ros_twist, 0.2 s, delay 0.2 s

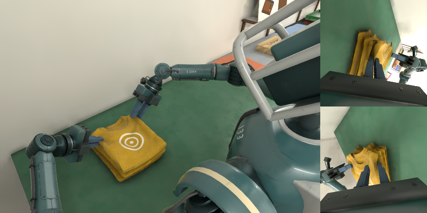R 548 64 76, 2 67 -74, -3 -74 -67, 24. L 526 240 71, 17 -80 -57, 11 -56 82, 5. Base. Camera -24 410 638, 61 -50 -62, -65 -76 -1

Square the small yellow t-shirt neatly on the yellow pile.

right_twist: {linear: {x: -0.008, y: -0.036, z: 0.039}, angular: {x: -0.09, y: 0.00, z: -0.07}}
right_gripper: {position: 0.024}
left_twist: {linear: {x: 0.000, y: 0.000, z: 0.000}, angular: {x: 0.00, y: 0.00, z: 0.00}}
left_gripper: {position: 0.004}
cmd_vel: {linear: {x: 0.000, y: 0.000}, angular: {z: 0.00}}
